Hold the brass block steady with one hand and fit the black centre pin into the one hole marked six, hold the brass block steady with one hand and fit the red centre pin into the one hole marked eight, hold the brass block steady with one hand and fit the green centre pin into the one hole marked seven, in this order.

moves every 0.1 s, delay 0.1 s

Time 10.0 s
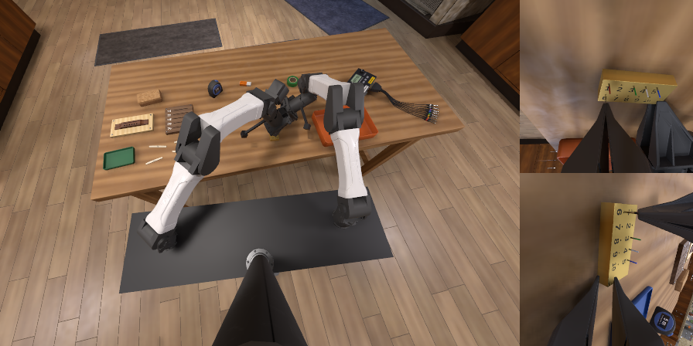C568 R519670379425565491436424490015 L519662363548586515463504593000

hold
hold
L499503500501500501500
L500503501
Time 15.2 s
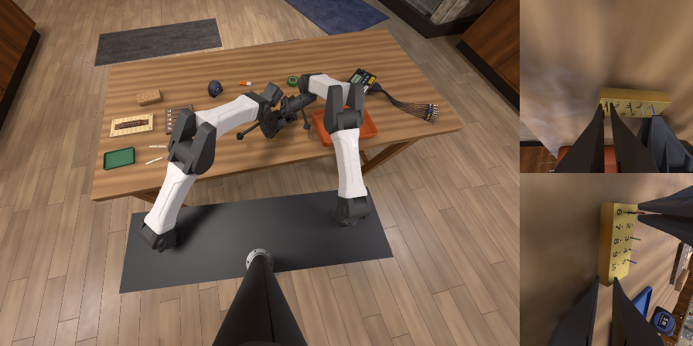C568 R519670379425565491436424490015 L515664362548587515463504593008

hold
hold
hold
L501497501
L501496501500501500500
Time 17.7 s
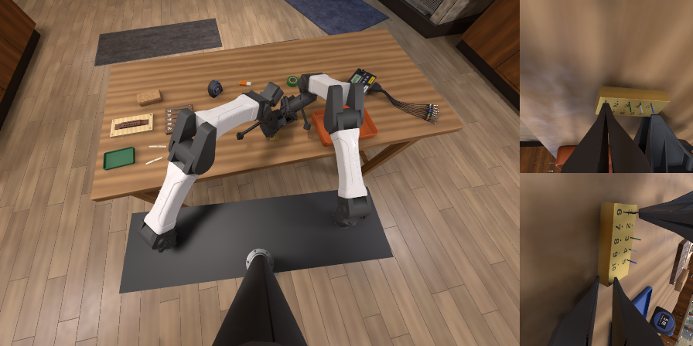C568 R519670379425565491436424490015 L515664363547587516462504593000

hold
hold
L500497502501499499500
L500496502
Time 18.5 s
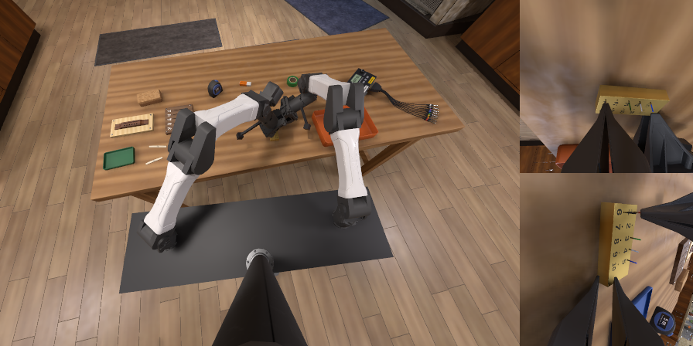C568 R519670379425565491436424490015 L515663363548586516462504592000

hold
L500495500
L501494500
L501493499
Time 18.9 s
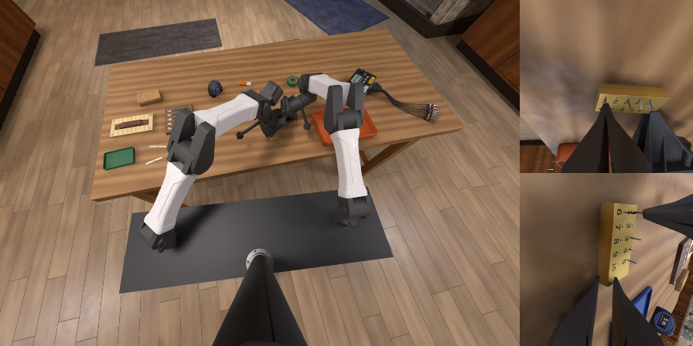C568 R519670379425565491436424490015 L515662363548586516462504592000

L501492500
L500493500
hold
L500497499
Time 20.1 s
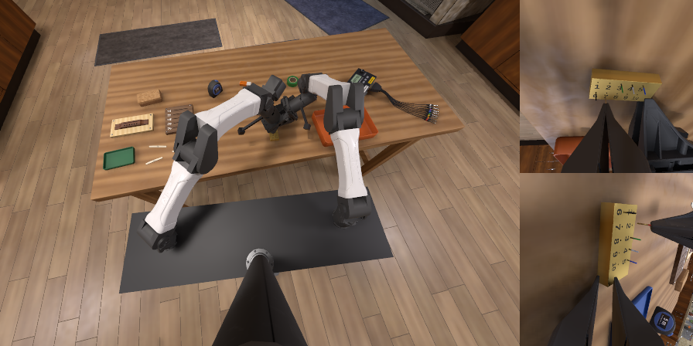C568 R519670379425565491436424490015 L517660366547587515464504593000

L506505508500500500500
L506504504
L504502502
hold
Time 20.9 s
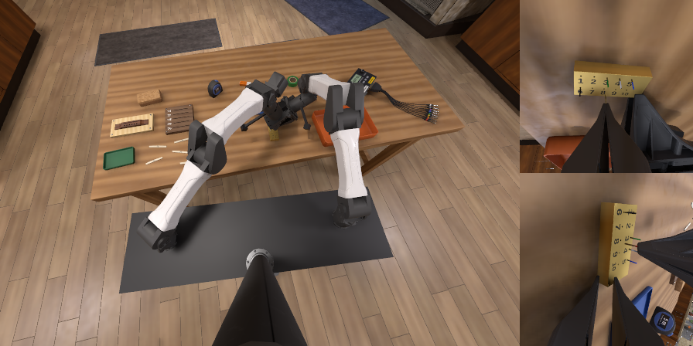C568 R519670379425565491436424490015 L520661369548586516464503593000

L498503499
L498503499500499501500
L499501499
hold
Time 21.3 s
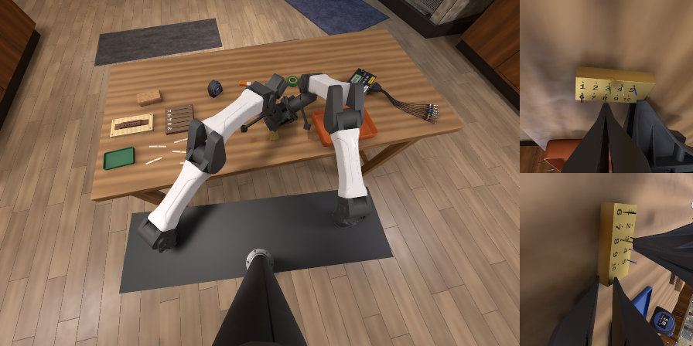C568 R519670379425565491436424490015 L519662369548586516463503593000

hold
hold
L498502498499499501500
L497504498498499501500
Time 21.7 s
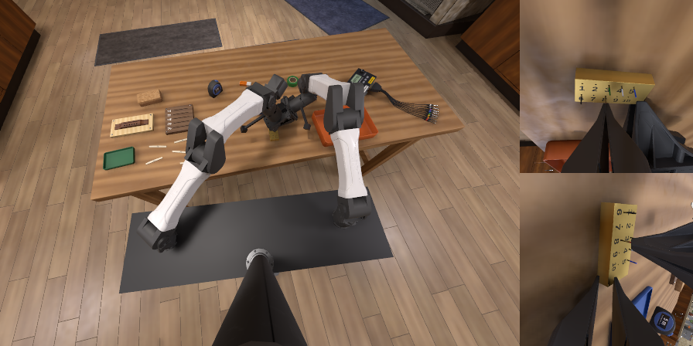C568 R519670379425565491436424490015 L519662369547587516463503593000

L497505498
L498505496498499502500
L495509494497499503500
L491513492495499505500
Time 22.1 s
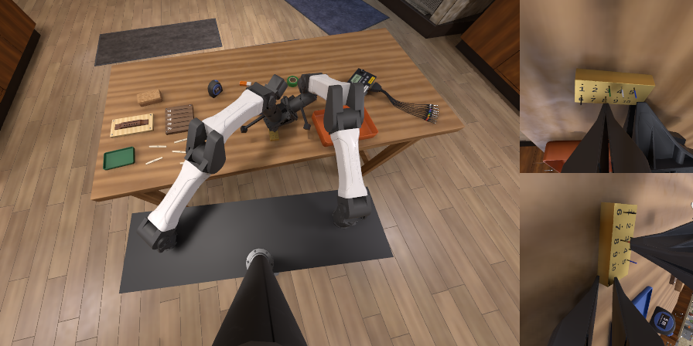C568 R519670379425565491436424490015 L519663369547587516463503593000

L488515488494499506500
L486514486493499507500
L486514486493499506500
L487511489494499504500
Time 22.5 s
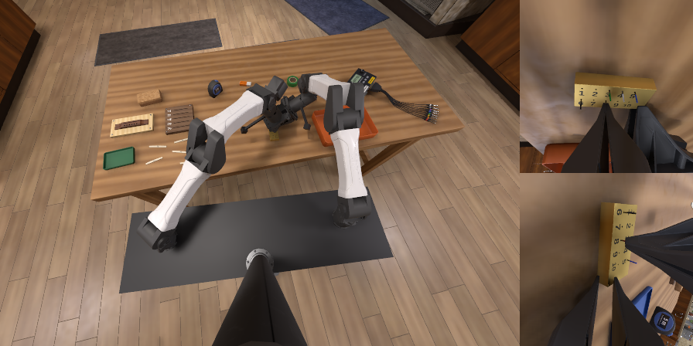C568 R519670379425565491436424490015 L519665369546587516463503593000

L493505492496499502500
L497500495498499501500
L498499497
hold
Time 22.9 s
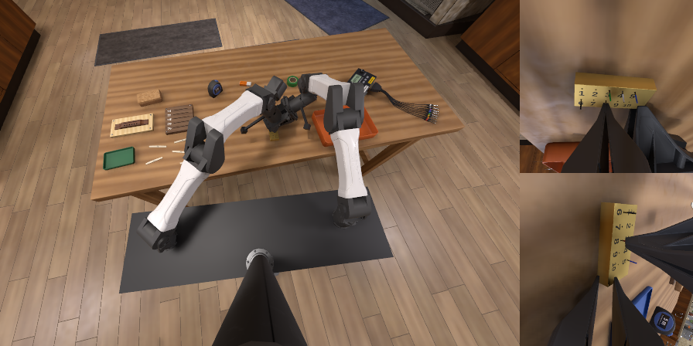C568 R519670379425565491436424490015 L519664369548586516463504593000

hold
hold
L497500497499500501510
L497500497498500501509
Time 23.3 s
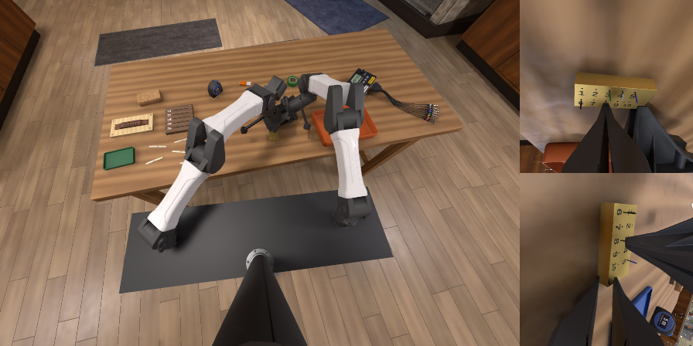C568 R519670379425565491436424490015 L519664369548586516463504593000

hold
hold
hold
L499501499
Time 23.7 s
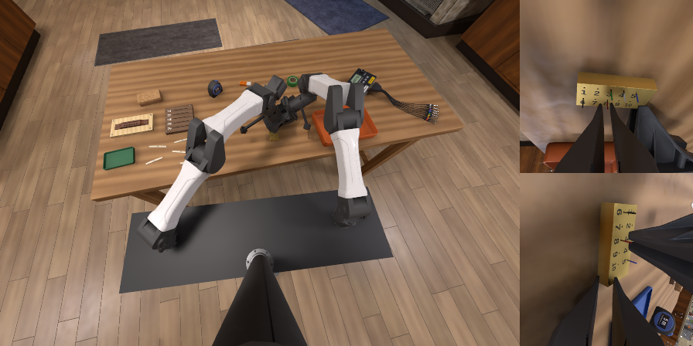C568 R519670379425565491436424490015 L518664369547587515463505593008

hold
hold
hold
L498500498499500501500
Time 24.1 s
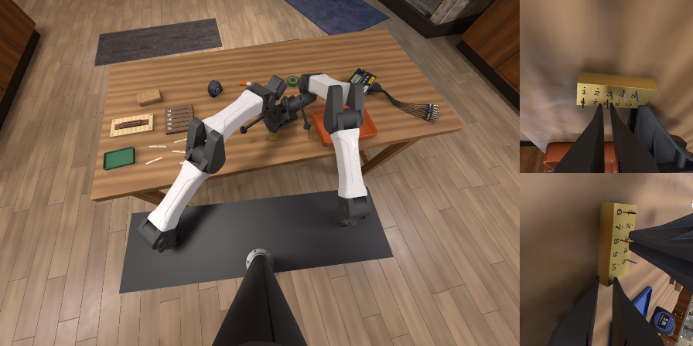C568 R519670379425565491436424490015 L518664369547587515462505593008

L497498498
L495492499
L494487501501500500500
L492488503
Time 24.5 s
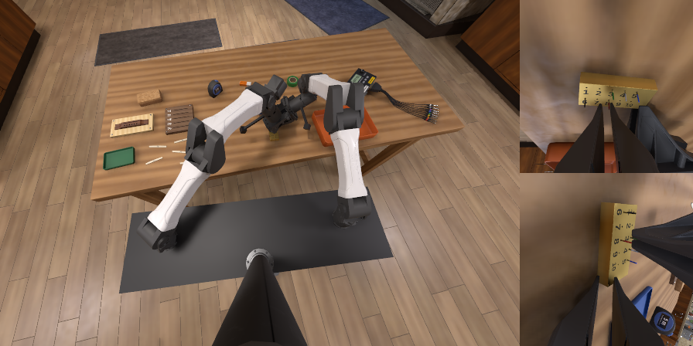C568 R519670379425565491436424490015 L517662369546587514462505592008

L489493503502500499500
L490500501
L494502500501501500500
L497502499
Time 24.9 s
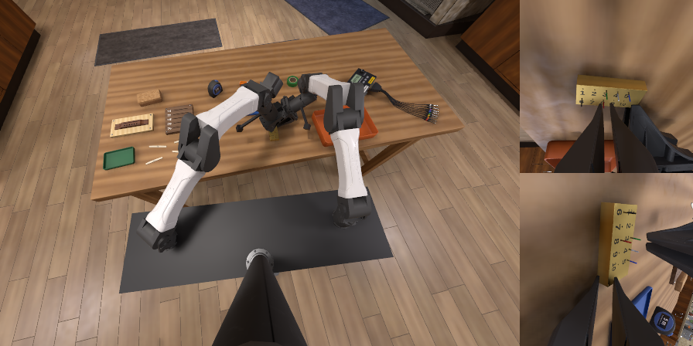C568 R519670379425565491436424490015 L514661369547587516462504592008

hold
L501498501
hold
hold
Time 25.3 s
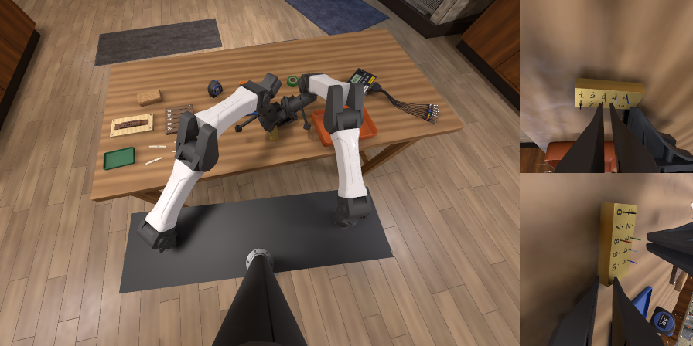C568 R519670379425565491436424490015 L513661369547587516463503593008

L502503498500500499500
L504506497500500498500
L503507498
L503506499500500499500
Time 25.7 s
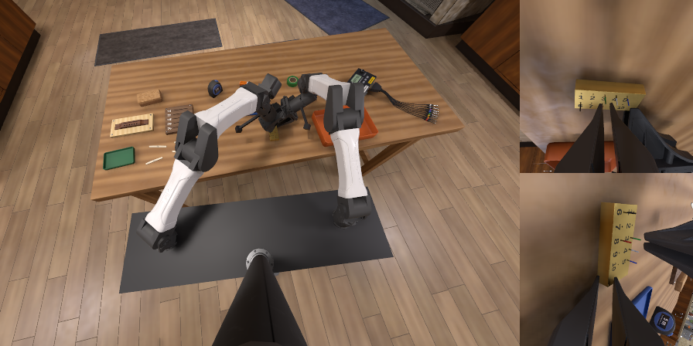C568 R519670379425565491436424490015 L514662369547587516463504593008

hold
L502501500
hold
hold
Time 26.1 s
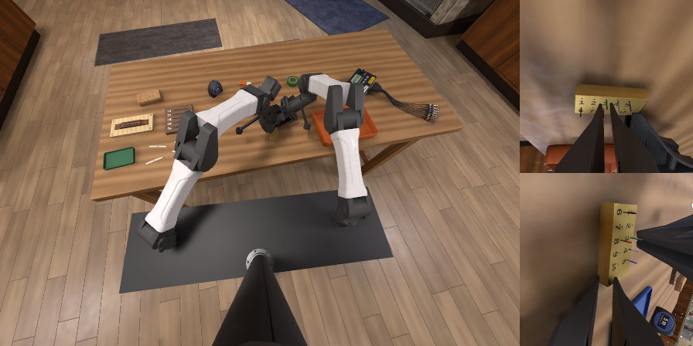C568 R519670379425565491436424490015 L514664368548587516463504593008

L502500500500500499492
hold
hold
hold
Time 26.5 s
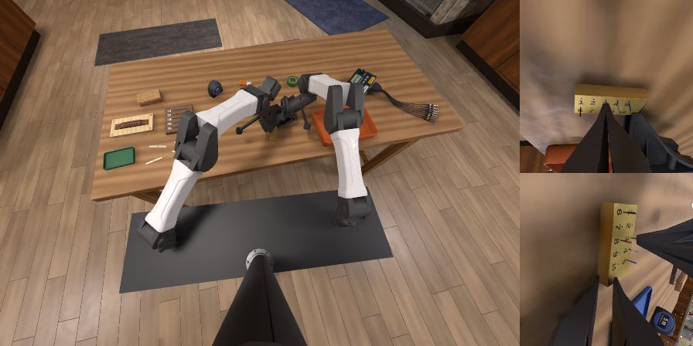C568 R519670379425565491436424490015 L515664369548586516463503593000

hold
hold
L501499500
L500498501
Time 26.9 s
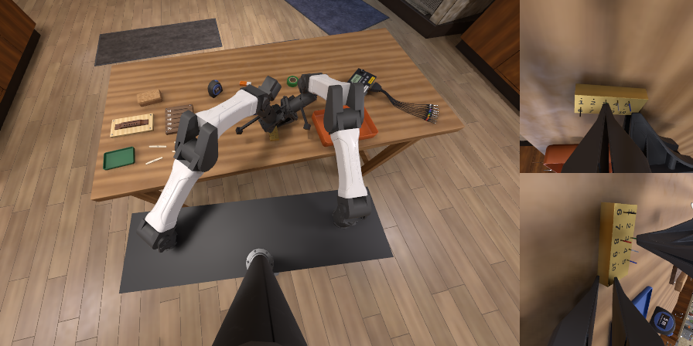C568 R519670379425565491436424490015 L515664369548586516463503593000

L500497500
L500496499
L500496498
L500496498
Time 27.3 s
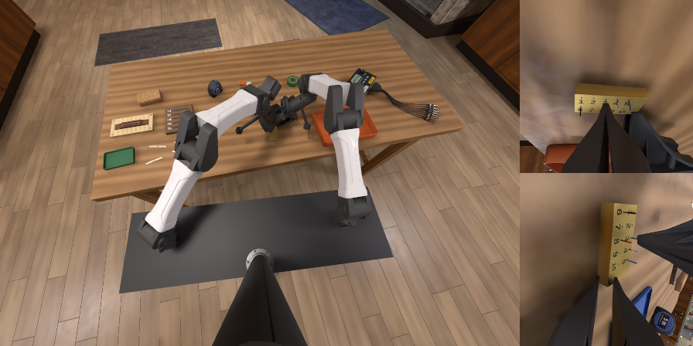C568 R519670379425565491436424490015 L514663369548586516462503593000

L500496498
L500496498
L499495498
L500493498
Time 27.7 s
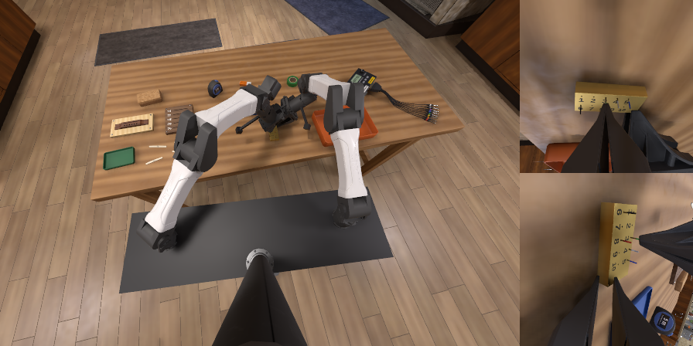C568 R519670379425565491436424490015 L514663369548586517462503593000

L499493498
L499493498499500500500
L500495498
hold
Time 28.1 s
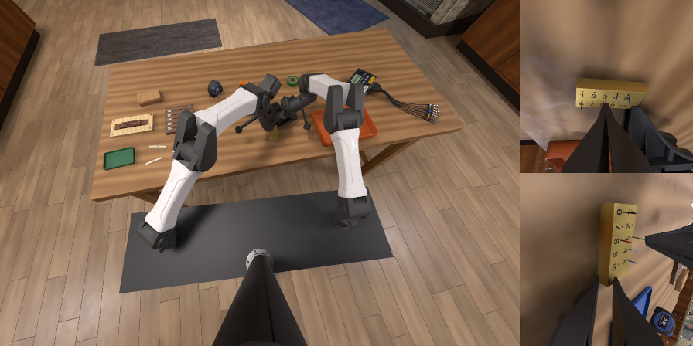C568 R519670379425565491436424490015 L514661369548586516462503593000

hold
hold
L504499497
L508500495
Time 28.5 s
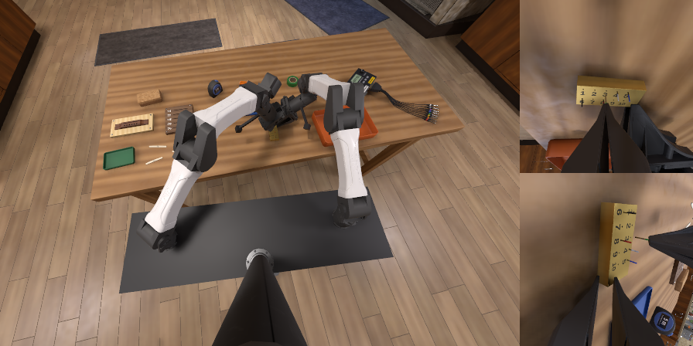C568 R519670379425565491436424490015 L514661368548586516463503593000

L510500495
L512502495
L511503496
L509503497
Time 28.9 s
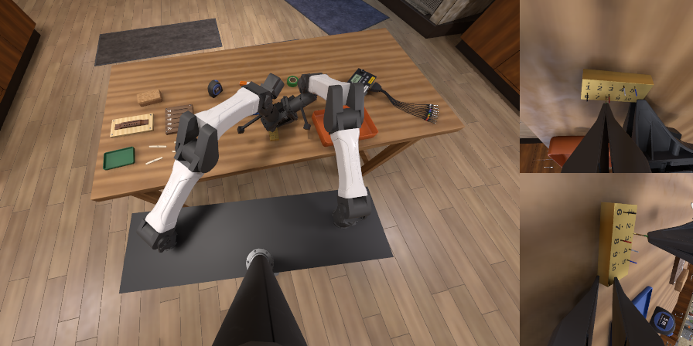C568 R519670379425565491436424490015 L518661367548586516463504593000

hold
L502502499500499501500
hold
hold
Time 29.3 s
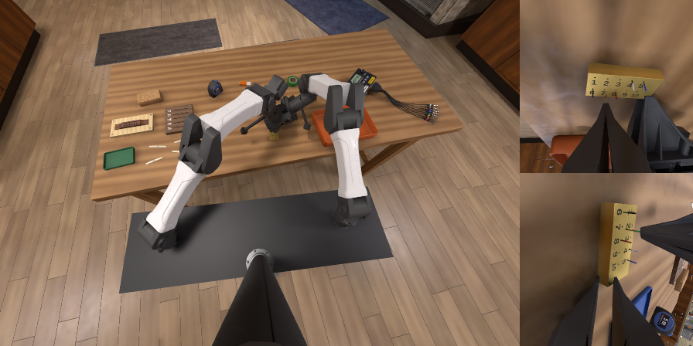C568 R519670379425565491436424490015 L520661366548586516463504593000

L499502499
L499502498500500500500
L498503498
L499502499
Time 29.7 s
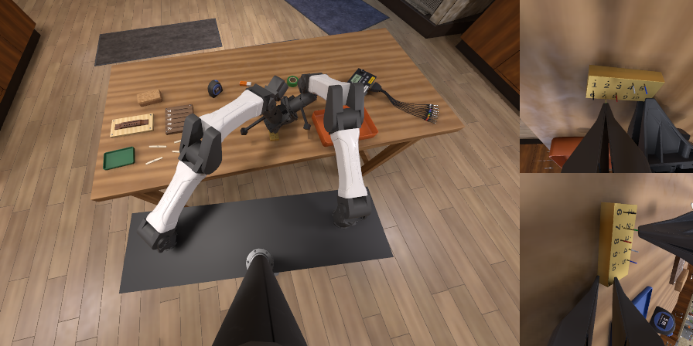C568 R519670379425565491436424490015 L519662366548586516462504593000

L499502498
hold
hold
L498502498499500502500
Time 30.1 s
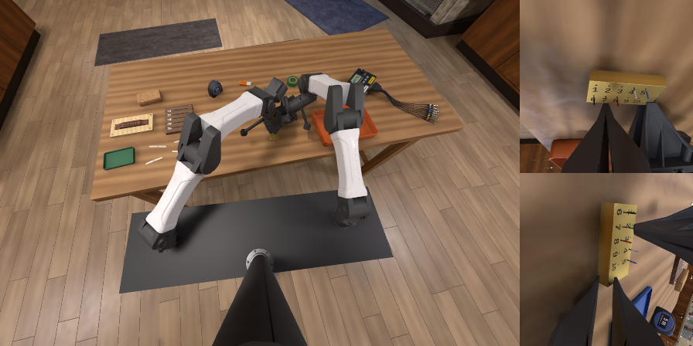C568 R519670379425565491436424490015 L519662366549586517462503593000

L498503498499501502500
L498504498498501502500
L498506497498501503500
L496509495497501504500
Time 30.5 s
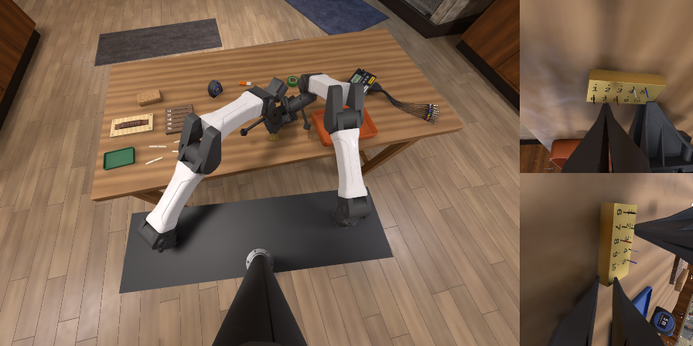C568 R519670379425565491436424490015 L519663366548586516463503593000

L492513493496500505500
L489515490495500506500
L486516488494500507500
L486515489494500506500
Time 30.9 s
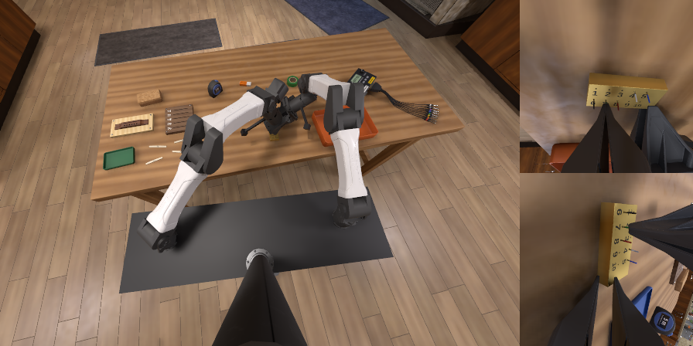C568 R519670379425565491436424490015 L519664366546587515463503593000

L489512489495499504500
L494506492497500502500
L499500496499500501500
L500499497499500501500
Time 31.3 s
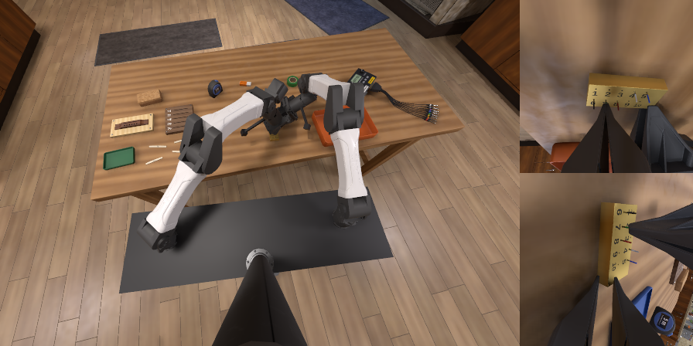C568 R519670379425565491436424490015 L519664366548587516463503593000

hold
hold
hold
L493511493496499505500
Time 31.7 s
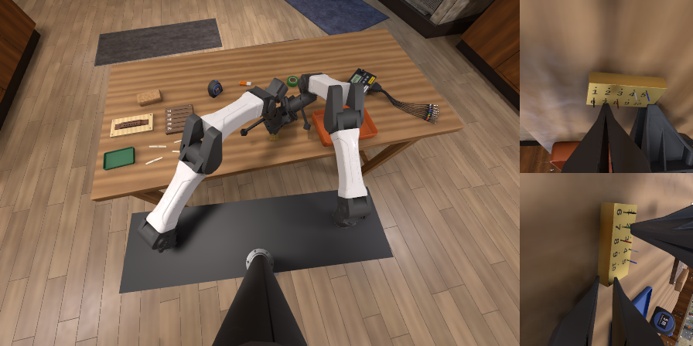C568 R519670379425565491436424490015 L519663366548587516463503593000

L488518488494498508500
L484522485492498510500
L481526482491498511500
L480525482491498509500
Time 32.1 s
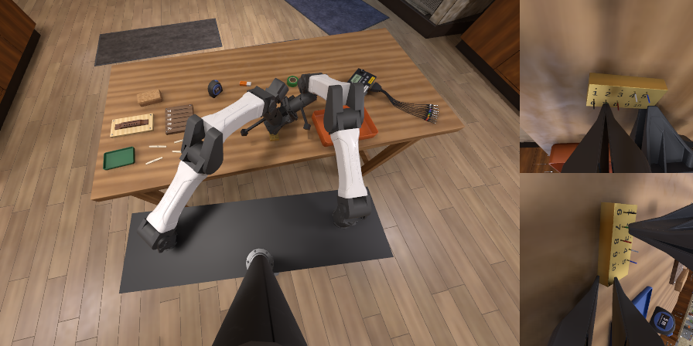C568 R519670379425565491436424490015 L519665366545588515463503593000

L481522484492499507500
L489513490495500504500
L496505495498500502500
L496504496498500502500
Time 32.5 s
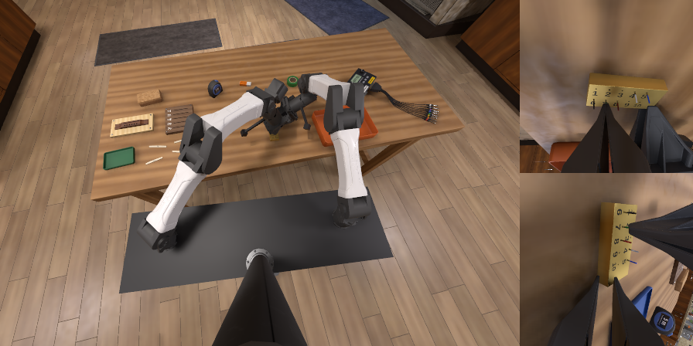C568 R519670380425565491436424490015 L519664366547587515462504593000

hold
hold
L496506496498500503510
L496506495498500503509
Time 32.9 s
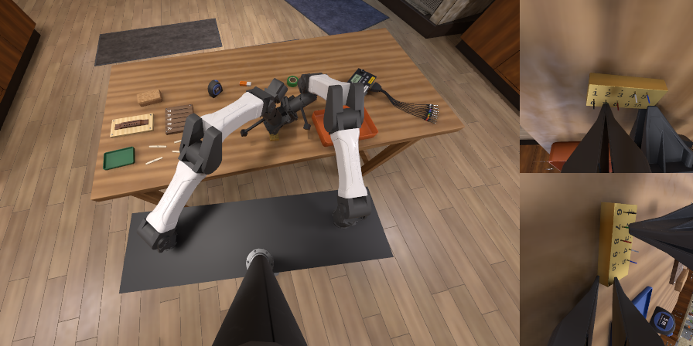C568 R519670379425565491436424490015 L519664366548587516462504593000

hold
L497503498
hold
hold
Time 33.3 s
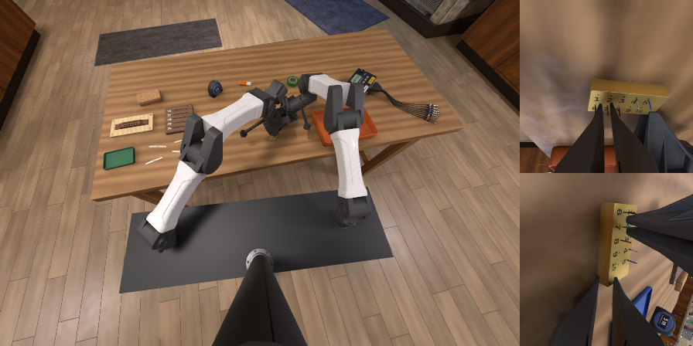C568 R519670379425565491436424490015 L518665365546587515462505592008

hold
hold
R520531507509498483500 L498499498
R518526507508498485500 L499496498
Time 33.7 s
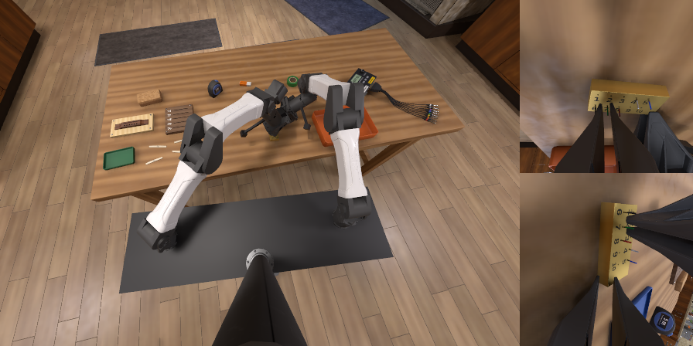C568 R519670379425565491436424490015 L519665365546587515462504592008

R514516506506498489500 L498490499
R510506504504498493500 L498484500
R508493503503499497503 L495477498
R507479501502499501500 L492471497
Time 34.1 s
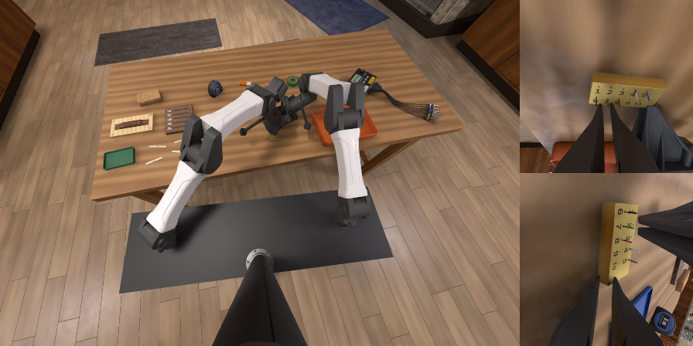C568 R520669380425566492435425489014 L518660365546588514462505592008

R511469502502499501500 L490467496
R515463504 L489465498
R519463504 L488466498
R520464503 L488466497
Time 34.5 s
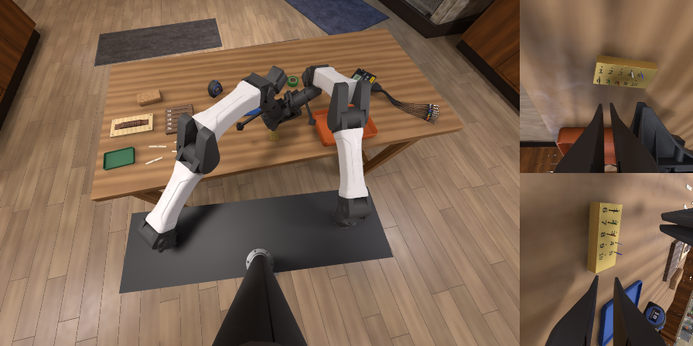C568 R524658380424565492436424488017 L514649364545588514462505592008

R520467502 L489469496
R519472502 L491472496
R515480501 L493478496
R511487500 L495482497
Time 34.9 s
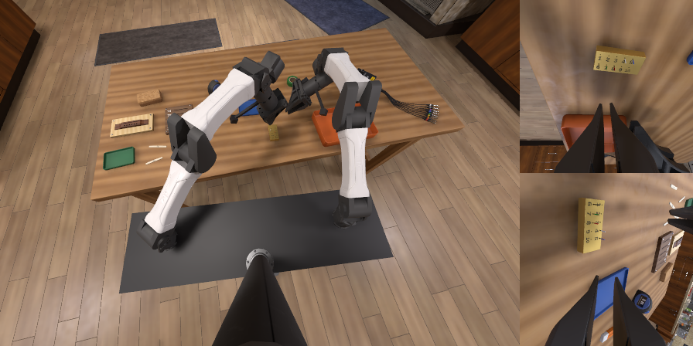C568 R532646381424565492436424487017 L510639363545588514462505592008

L497487498
hold
R501500499
hold
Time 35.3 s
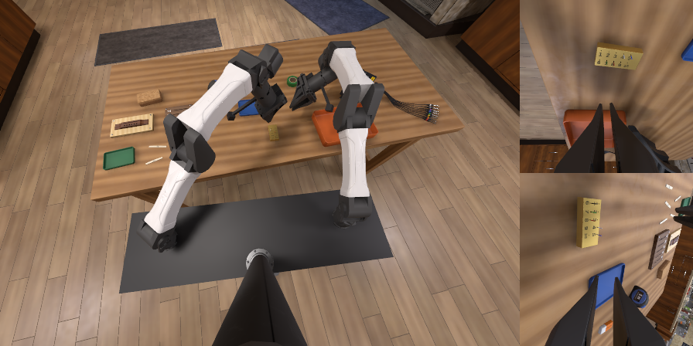C568 R534643382424565492436424487017 L509636362545588514462505592008

hold
hold
hold
hold
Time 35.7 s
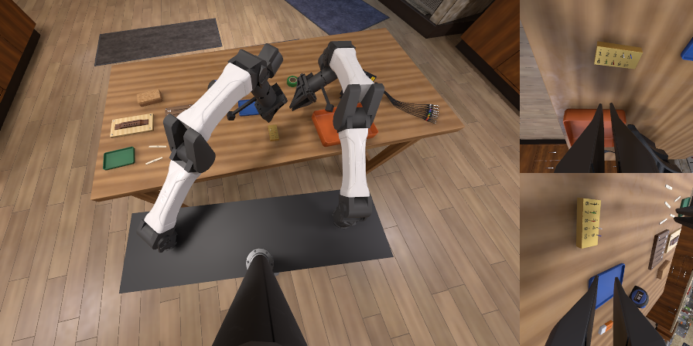C568 R534643381424565492436424487017 L509636362545588514462504592008

hold
hold
hold
hold
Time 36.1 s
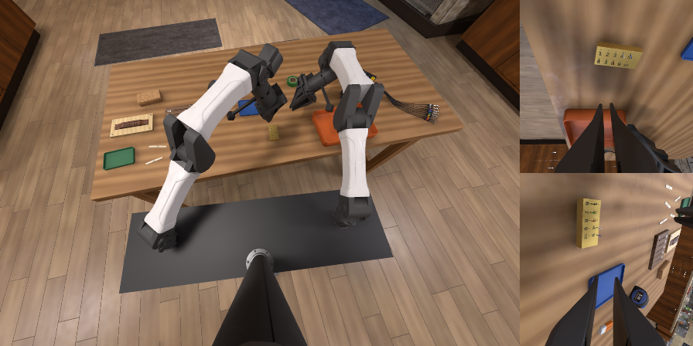C568 R534643381424565492436424487017 L509636362545588514462504592008

done
